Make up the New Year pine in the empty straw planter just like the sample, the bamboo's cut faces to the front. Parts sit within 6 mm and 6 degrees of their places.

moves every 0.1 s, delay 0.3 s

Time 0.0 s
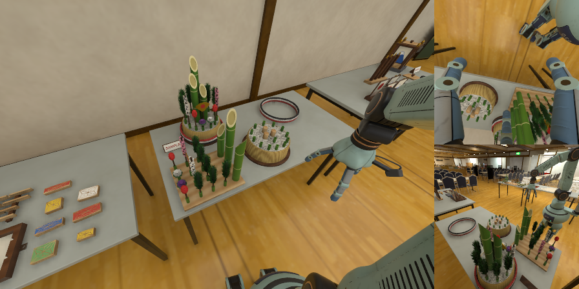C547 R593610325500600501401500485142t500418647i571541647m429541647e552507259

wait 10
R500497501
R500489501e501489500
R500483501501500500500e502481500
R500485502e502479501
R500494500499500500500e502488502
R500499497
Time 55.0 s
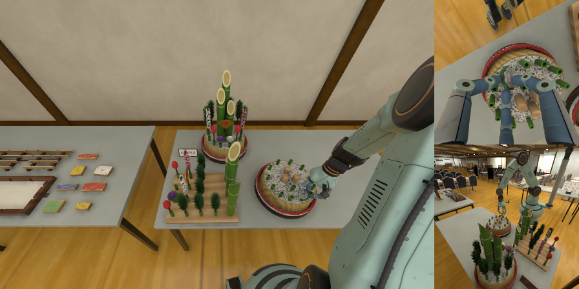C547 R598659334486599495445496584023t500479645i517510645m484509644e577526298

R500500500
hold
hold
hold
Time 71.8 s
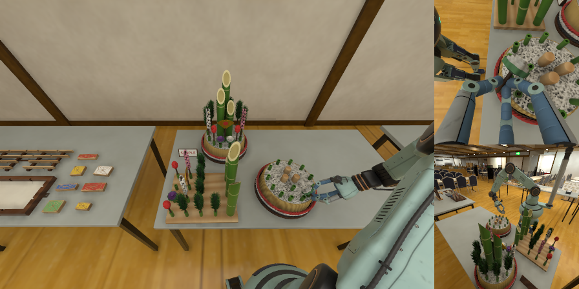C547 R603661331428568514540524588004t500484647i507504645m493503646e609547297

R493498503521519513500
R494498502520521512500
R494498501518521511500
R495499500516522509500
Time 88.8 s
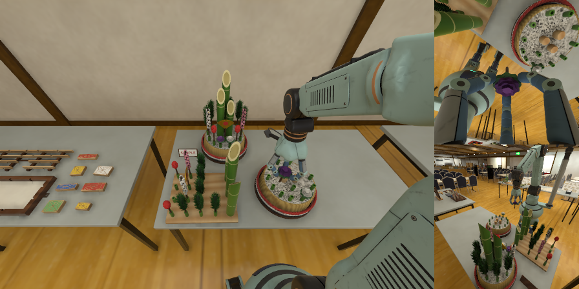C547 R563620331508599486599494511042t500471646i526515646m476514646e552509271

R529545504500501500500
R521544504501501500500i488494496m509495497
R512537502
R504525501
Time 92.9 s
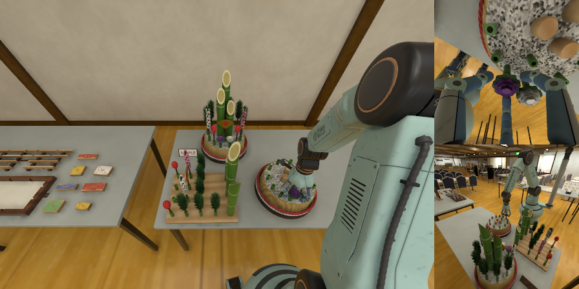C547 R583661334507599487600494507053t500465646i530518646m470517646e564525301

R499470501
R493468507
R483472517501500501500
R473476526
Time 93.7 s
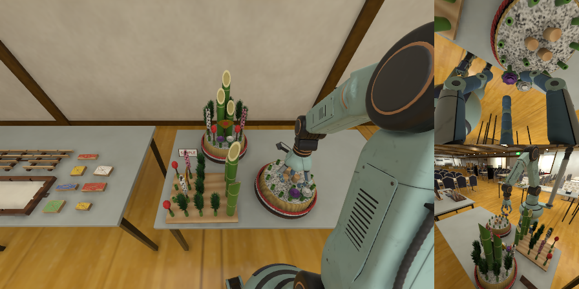C547 R574642342506599488600495507055t500464646i531518646m469518646e558518291

R456487530
R455488528502500501500
R455490526
R453491524502500501500
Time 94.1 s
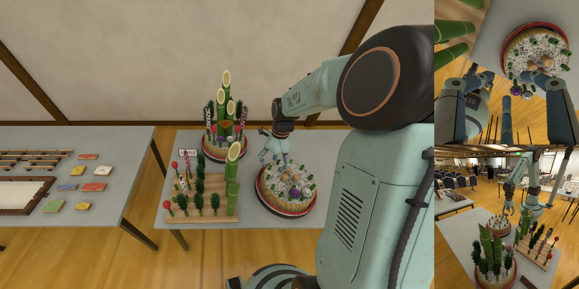C547 R556635356506599489600495506055t500464646i531518646m469518646e551519294

R451492522502500501500
R450493520502500502500
R449495517
R449496514502500501500
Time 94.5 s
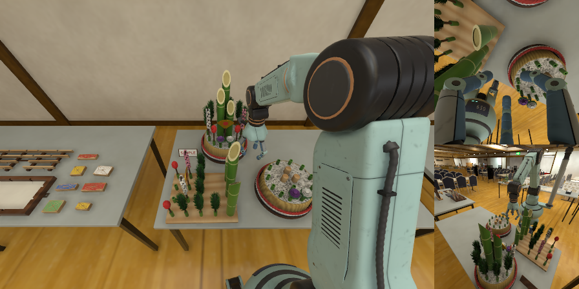C547 R533630369505600492600496506055t500464646i531518646m469518646e542524300

R448496511502500501500
R446498508502500501500
R446500506502500501500
R446501505502500502500
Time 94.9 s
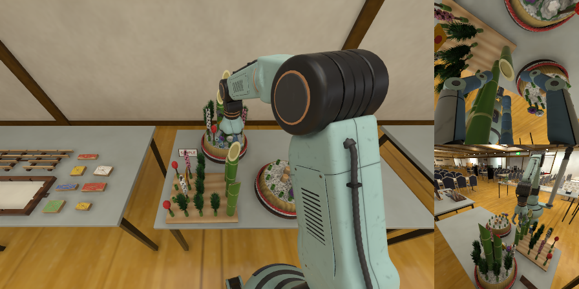C547 R510628375504600494600497506055t500464646i531518646m469518646e533529304

R446502503
R446505501502500501500
R447507499502500501500
R446510498
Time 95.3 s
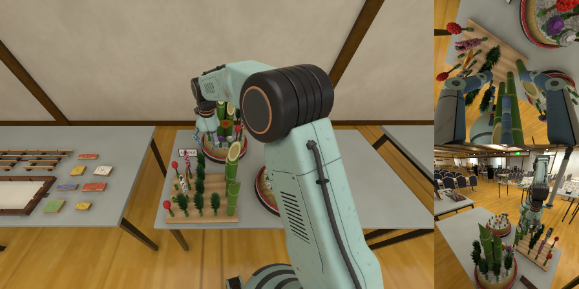C547 R489628377502600496600498506055t500464646i531518646m469518646e525534307

R448513497501500501500
R451519496502500501500
R456525495
R467531496501500501500
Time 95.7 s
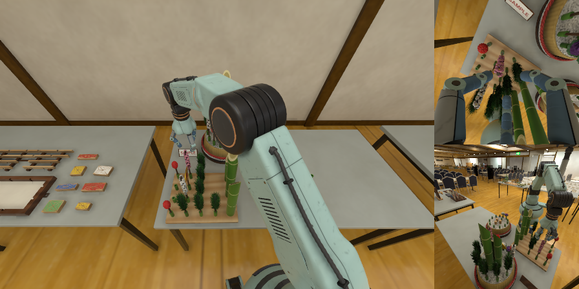C547 R462632377502600498600498506055t500464646i531518646m469518646e509546310

R481538497
R493537499
R498530499
R500518500
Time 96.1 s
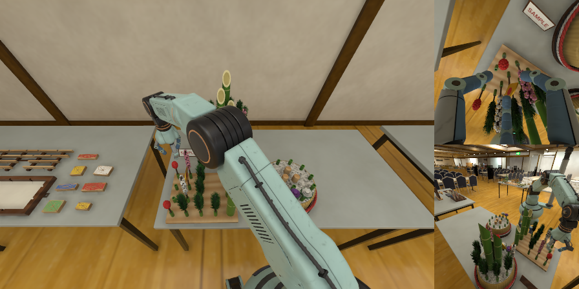C547 R448643375501600499600499506055t500464646i531518646m469518646e501555311

R500507500
hold
R500500500
hold
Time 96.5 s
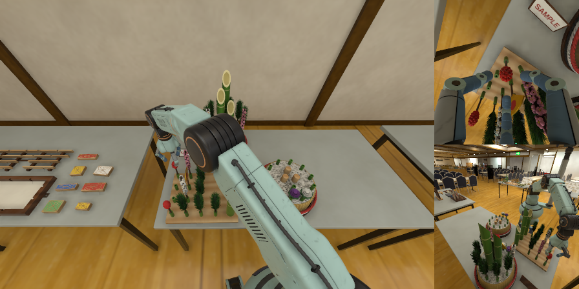C547 R447655375501600499600499506055t500464646i531518646m469518646e498561313

R500505500t500504500i496498500m504498500
R499514499
R499521499t500504500i496498500
R499523500t500504500i496498500m503498500
R500518500t500504500i496498500m503498500
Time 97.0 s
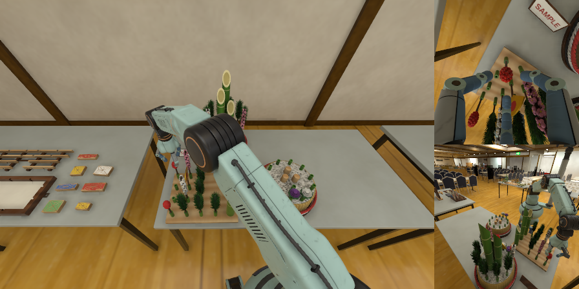C547 R447656375501600499600499506051t500466646i529517646m471517646e498563313

Rt500504500i496498500m503498500
Rt500504500i496497500m503498500
R500500500t500504500i496497500m503498500
Rt500504500i496497500m503498500
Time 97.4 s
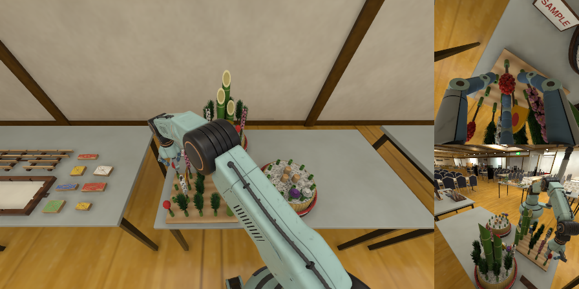C547 R447664375501600499600499506042t500471646i525515646m474515646e497566314

Rt500504500i496498500m503498500
Rt500504500i496498500m503498500
Rt500504500i496498500m503498500
Rt500499500i500499500m499500500
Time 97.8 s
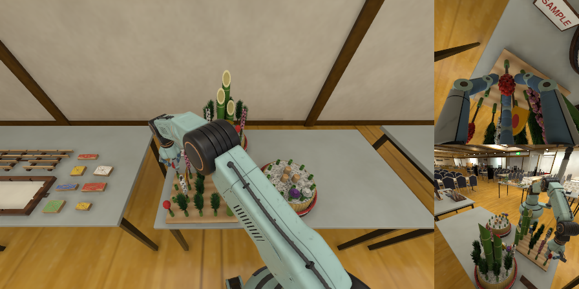C547 R447665375501600499600499506033t500476646i520512646m478513646e497566315

Rt500503499i495497498m505497498
Rt500508497i490494495m510494496
Rt500511496i487492493m514493494
hold
Rt500509496
Rm511493495
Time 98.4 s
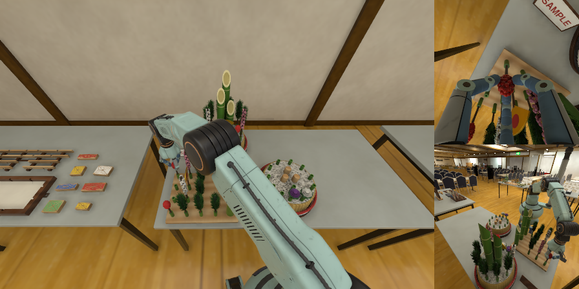C547 R447665375501600499600499506025t500479646i517510646m481511646e497566315

Ri488494494
hold
hold
R500491500
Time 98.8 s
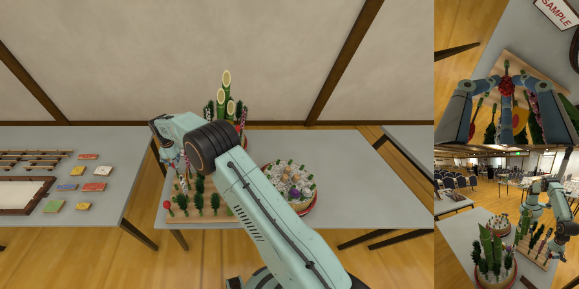C547 R447665375501600499600499506023t500480646i516509646m482511646e497566315

R500482500
R500474500
R500468500
R500459500
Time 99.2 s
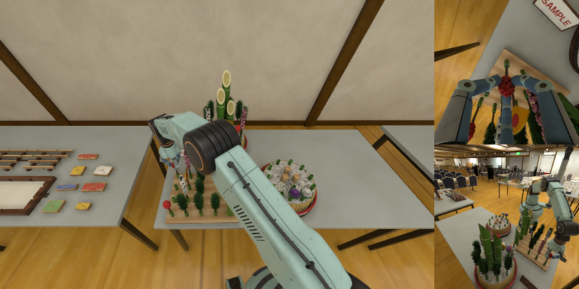C547 R447663375501600499600499506022t500481646i516509646m482510646e497566314

R500451500
R501446500
R501445500500500500500
R502444500
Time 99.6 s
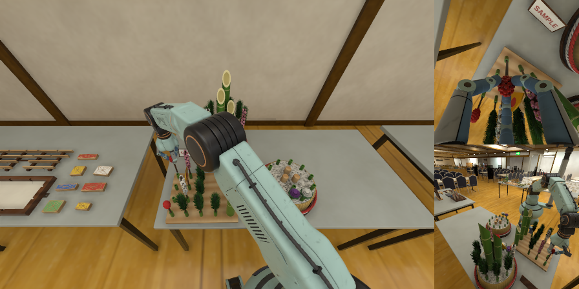C547 R447649375501600500600499506022t500481646i515509645m482510646e499559312

R505447500
R514449500
R524452499
R535460499i490493495
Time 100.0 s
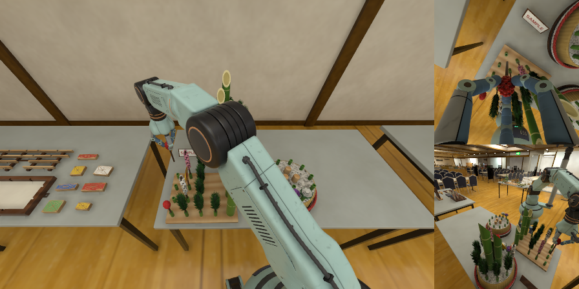C547 R447625375500600500600500506022t500481646i515509645m482510646e502551309

R543469499
R549477498
R553485498
R555491497500500500500
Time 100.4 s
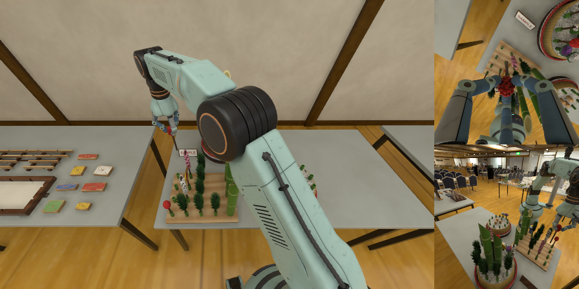C547 R457604375500600500600500506022t500481646i516509645m482510646e509540305

R555496497
R554499497
R554502497
R554504496
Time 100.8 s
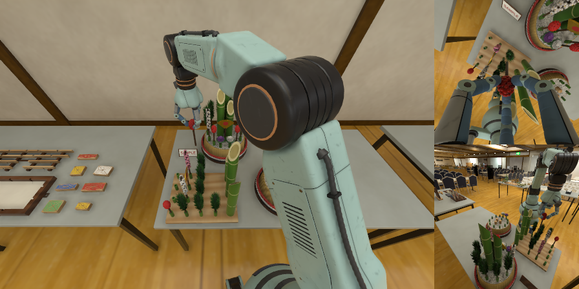C547 R483597373499600500600501506022t500481646i516509646m483510646e527525297

R555506495
R554508495
R553509495
R553510494500500500500
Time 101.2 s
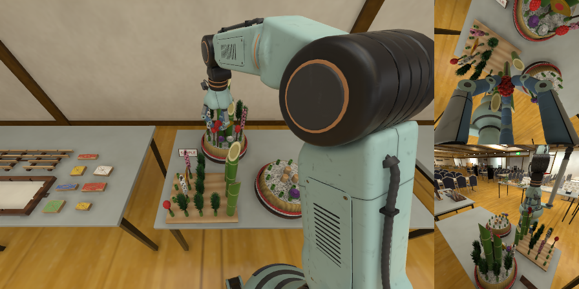C547 R507598371499600500600501506022t500481646i516509646m483510646e538518290

R553511493
R553512492
R552513492
R552513491
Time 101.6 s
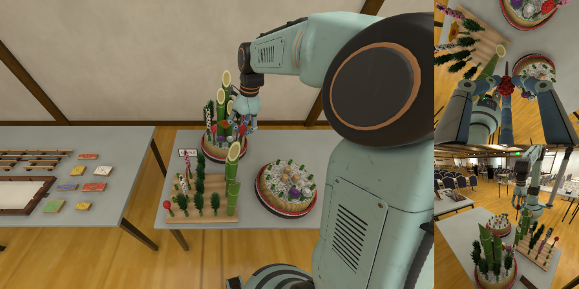C547 R531602369499600500600501506022t500481646i516509646m483510646e546515286

R551514490
R550514489
R551515487
R550516484500500500500
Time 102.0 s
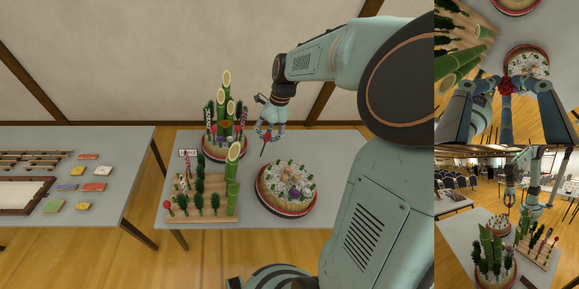C547 R552607365499600500600501506022t500481646i516509646m483510646e550514284

R548516482
R548517480
R546518477
R544519473
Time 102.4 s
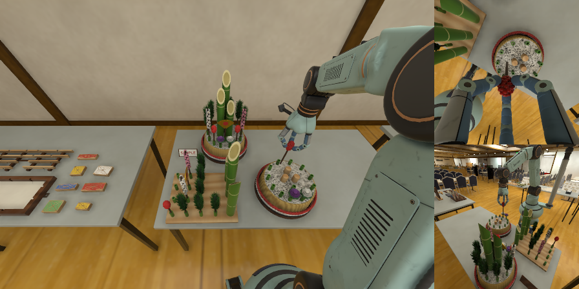C547 R574614359499600501600501506022t500481646i516509646m483510646e556514283

R540520472
R535523471
R527525473
R516523482
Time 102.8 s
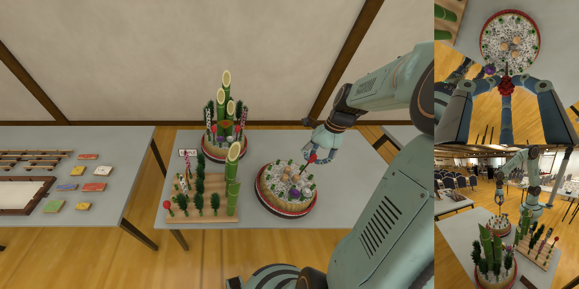C547 R595622349499600501600501506022t500481646i516509646m483510646e563514282

R506520492
R501512498
hold
hold
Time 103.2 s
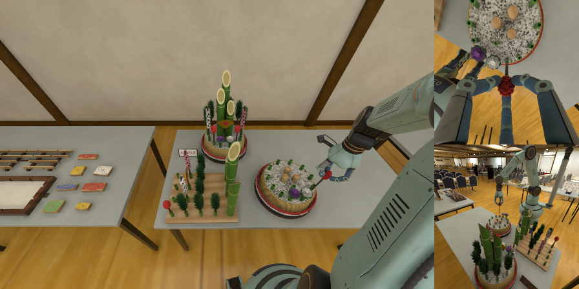C547 R607633338499600501600501506022t500481646i516509646m483510646e568515283

hold
R499500500t500509496i490494495m510493495
R499500499
R499502499
R499504499
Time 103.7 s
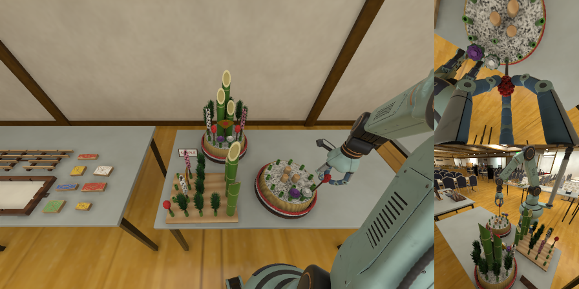C547 R607636338500600500600500506022t500481646i516509646m483510646e569516284

R500505500
R500506501
R500506501499500500500
R500505501
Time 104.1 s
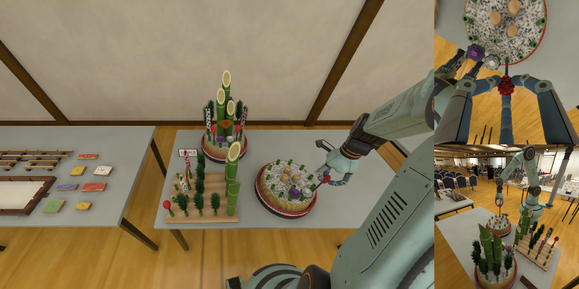C547 R607637337500600500600500506022t500481646i516509646m482510646e569516284

R500505501499500500500
R499505501499500500500
R499506501
R500506501
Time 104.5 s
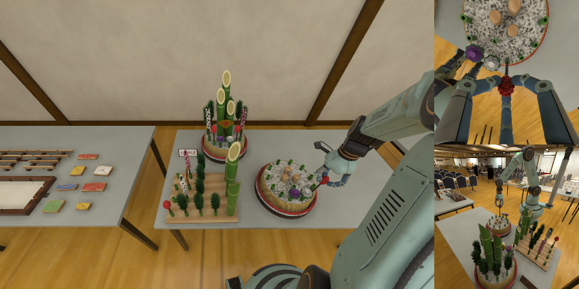C547 R607639338500600499600500506022t500481646i516509646m482509646e570517287

R500506500
R500505500
R500505500
R500506500
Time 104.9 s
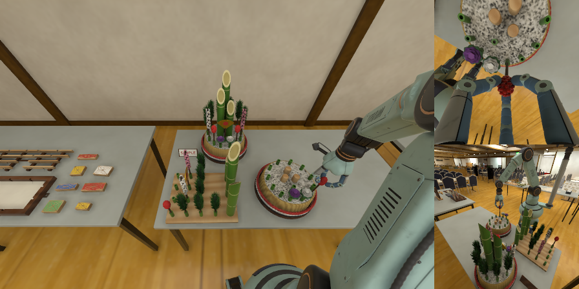C547 R607642338500600498600501506022t500481646i516509646m482509646e571518288

R500504500
hold
hold
Rt500506497i494495497m507496496
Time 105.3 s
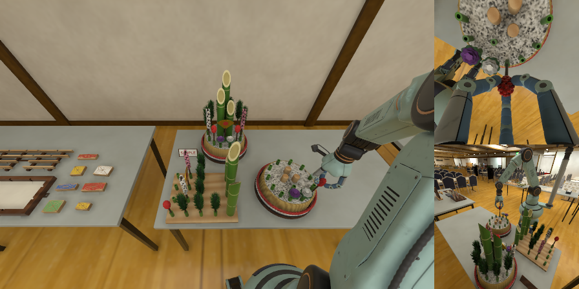C547 R607644338500600499600500506022t500481646i516509646m482509646e572519290

Rt500502499i498499499m502499499
Rt500499500i501501500m499501500
Rt500497500i503502500m497502500
Rt500495500i505503500m496502500
Rt500487500i512507500m489507500
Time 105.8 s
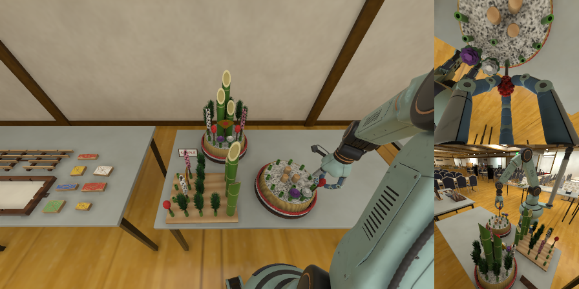C547 R607644338500600499600500506024t500480646i517509646m482510646e572519290

Rt500489501i510506501m491505501
Rm494504501
hold
hold
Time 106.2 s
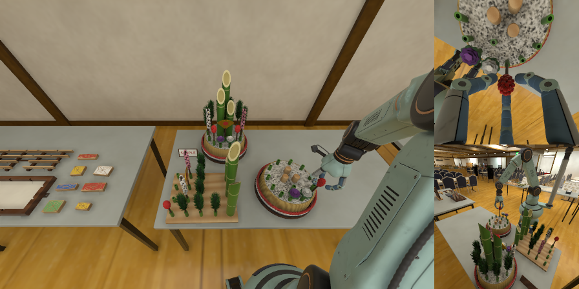C547 R607644338500600499600500506042t500470646i525514646m474514646e572519290

R500498500
R500491500
R500481500499500500500
R499472500
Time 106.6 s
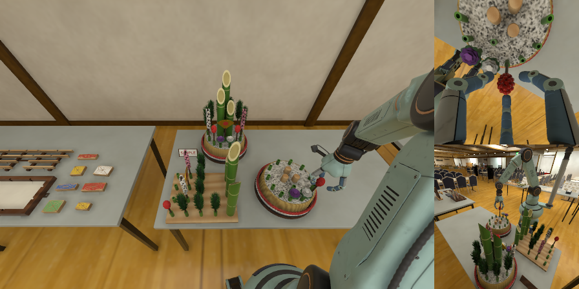C547 R607644338500600499600500506050t500466647i529516647m471517647e572519290

R496466499
R485466494
R472468489
R461472485
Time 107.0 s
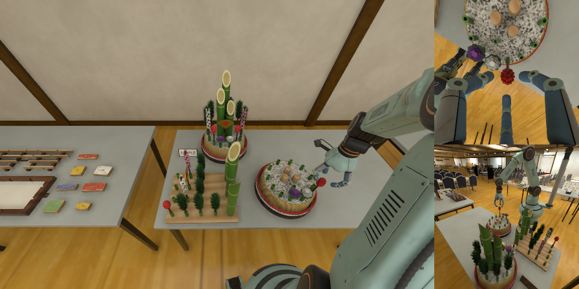C547 R606635338500600498600500506050t500466647i529516647m471517647e569517286

R454475484499501500500
R452479485
R450481486
R449483487498501501500
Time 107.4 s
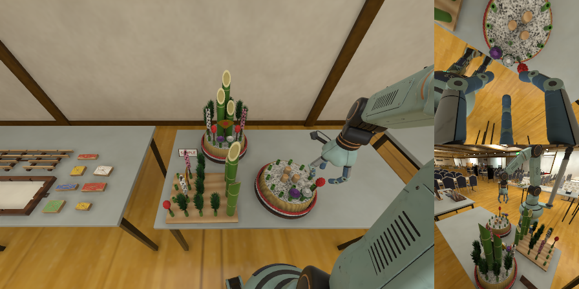C547 R590620332500600498600500505051t500466647i529517647m471517647e557509270

R448486488
R446489490498501501500
R445491490
R446493492499501500500
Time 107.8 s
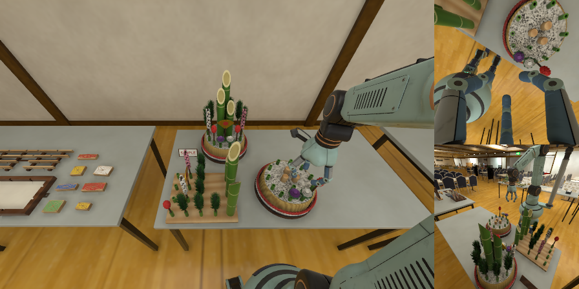C547 R571613327500600496600500504051t500466647i529517647m471517647e551507259

R445495494499501500500
R444498495498501501500
R444500496
R444502498499501501500
